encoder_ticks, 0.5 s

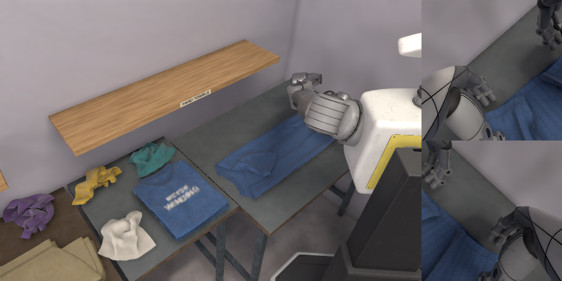R joints 36 2 -44 70 -6 -91 87, 664 -32 47, -7 5 -100, 79 -61 -8, 54, tips 13 16 134, 25 85 135, 7 86 135, -12 86 131. L joints 63 13 -56 31 82 -47 -37, 797 91 45, -6 6 -100, -60 80 8, 54, tips 13 -16 134, 25 -86 135, 7 -86 135, -11 -86 131. Torso joints 831. Base. Camera -689 522 1139, 74 5 -67, 7 -100 0
2460,2066,1542,2846,1984,1007,3041,54,13,16,134,25,85,135,7,86,135,-12,86,131,2763,2197,1408,2398,2977,1513,1630,54,13,-16,134,25,-86,135,7,-86,135,-11,-86,131,831,0,0,2048

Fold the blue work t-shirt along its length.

2458,2065,1542,2847,1981,1004,3047,54,13,17,134,25,86,135,7,86,135,-12,85,131,2802,2169,1345,2309,3081,1529,1571,54,13,-16,134,25,-85,135,7,-86,135,-11,-86,131,830,0,0,2048
